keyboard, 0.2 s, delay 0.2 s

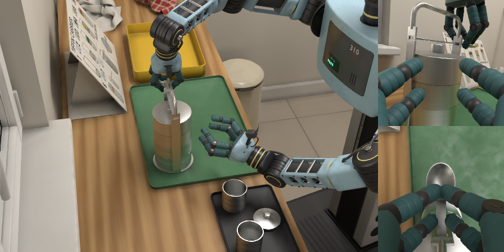R -68 924 1278, -5 95 31, 98 -1 19, 0, tips 19 -6 130, 19 6 130, -19 11 132, -19 -11 131. L 56 978 1133, -84 -24 49, 53 -12 84, 36, tips 19 26 131, 19 -26 131, -19 -26 131, -19 26 131. Base. Camera 1151, 0 65 76, 100 0 0

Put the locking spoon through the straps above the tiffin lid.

R> s1
